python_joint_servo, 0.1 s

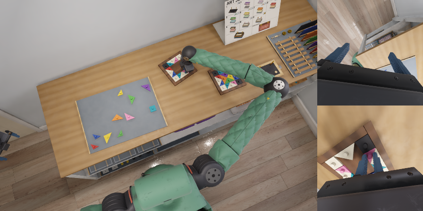R joints 119 66 -123 110 -81 81 -45, 705 -428 827, 0 0 -100, -100 7 0, 17. L joints 132 87 -106 109 -79 114 -108, 559 631 1044, 0 0 -100, 74 -67 0, 110. Torso joints 460. Camera 102 7 2222, 30 -12 -95, -38 -92 -1
right.servo_j([2.079, 1.144, -2.141, 1.924, -1.415, 1.406, -0.787])
right.gripper.move(0.017)
left.servo_j([2.309, 1.521, -1.844, 1.904, -1.379, 1.990, -1.888])
left.gripper.move(0.110)
torso.move(0.460)

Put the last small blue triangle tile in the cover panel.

right.servo_j([2.096, 1.140, -2.122, 1.931, -1.398, 1.435, -0.786])
right.gripper.move(0.024)
